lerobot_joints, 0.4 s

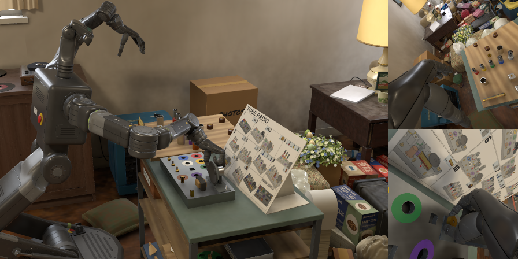R joints 91 72 -89 108 41 -81 56, 513 -466 61, -14 -36 -92, 93 -37 0, 9, tips 17 30 124, 17 63 126, 7 45 69, -10 42 61, -21 40 56. L joints 139 49 -77 111 95 -103 62, 434 192 404, 0 0 -100, -100 0 0, 96, tips 15 12 123, 21 -106 124, 4 -106 125, -13 -107 122, -28 -104 102. Torso joints 161. Base. Camera -415 -1997 1006, 44 81 -39, 88 -47 1
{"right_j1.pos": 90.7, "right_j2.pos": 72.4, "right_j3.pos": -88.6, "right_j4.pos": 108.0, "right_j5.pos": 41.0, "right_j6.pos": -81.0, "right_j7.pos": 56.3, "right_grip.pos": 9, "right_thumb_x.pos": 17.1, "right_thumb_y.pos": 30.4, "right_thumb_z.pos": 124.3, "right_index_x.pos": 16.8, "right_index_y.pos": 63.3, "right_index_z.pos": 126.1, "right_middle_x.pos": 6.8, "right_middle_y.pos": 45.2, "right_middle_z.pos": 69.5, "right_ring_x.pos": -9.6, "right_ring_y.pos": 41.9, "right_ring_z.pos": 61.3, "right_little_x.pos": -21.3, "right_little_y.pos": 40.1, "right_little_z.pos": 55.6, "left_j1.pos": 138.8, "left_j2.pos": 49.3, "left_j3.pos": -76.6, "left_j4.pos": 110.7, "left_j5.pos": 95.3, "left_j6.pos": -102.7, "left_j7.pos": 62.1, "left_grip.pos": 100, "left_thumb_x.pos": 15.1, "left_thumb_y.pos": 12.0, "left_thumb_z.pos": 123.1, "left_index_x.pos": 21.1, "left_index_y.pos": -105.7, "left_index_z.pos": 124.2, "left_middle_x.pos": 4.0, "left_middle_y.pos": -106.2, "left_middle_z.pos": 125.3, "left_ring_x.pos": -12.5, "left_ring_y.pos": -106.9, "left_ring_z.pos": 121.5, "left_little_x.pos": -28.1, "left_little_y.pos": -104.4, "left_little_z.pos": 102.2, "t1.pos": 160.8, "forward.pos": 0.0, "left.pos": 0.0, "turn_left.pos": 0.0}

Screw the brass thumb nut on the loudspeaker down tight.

{"right_j1.pos": 90.7, "right_j2.pos": 72.6, "right_j3.pos": -88.6, "right_j4.pos": 108.0, "right_j5.pos": 40.9, "right_j6.pos": -81.0, "right_j7.pos": 56.4, "right_grip.pos": 17, "right_thumb_x.pos": 5.7, "right_thumb_y.pos": 25.3, "right_thumb_z.pos": 124.4, "right_index_x.pos": 24.1, "right_index_y.pos": 65.5, "right_index_z.pos": 125.8, "right_middle_x.pos": 6.8, "right_middle_y.pos": 45.2, "right_middle_z.pos": 68.6, "right_ring_x.pos": -9.6, "right_ring_y.pos": 41.9, "right_ring_z.pos": 61.4, "right_little_x.pos": -20.7, "right_little_y.pos": 40.2, "right_little_z.pos": 54.9, "left_j1.pos": 138.8, "left_j2.pos": 49.3, "left_j3.pos": -76.6, "left_j4.pos": 110.7, "left_j5.pos": 95.3, "left_j6.pos": -102.7, "left_j7.pos": 62.1, "left_grip.pos": 100, "left_thumb_x.pos": 15.1, "left_thumb_y.pos": 12.0, "left_thumb_z.pos": 123.1, "left_index_x.pos": 21.1, "left_index_y.pos": -105.7, "left_index_z.pos": 124.2, "left_middle_x.pos": 4.0, "left_middle_y.pos": -106.2, "left_middle_z.pos": 125.3, "left_ring_x.pos": -12.5, "left_ring_y.pos": -106.9, "left_ring_z.pos": 121.5, "left_little_x.pos": -28.1, "left_little_y.pos": -104.4, "left_little_z.pos": 102.2, "t1.pos": 160.8, "forward.pos": -0.1, "left.pos": -0.1, "turn_left.pos": 0.0}
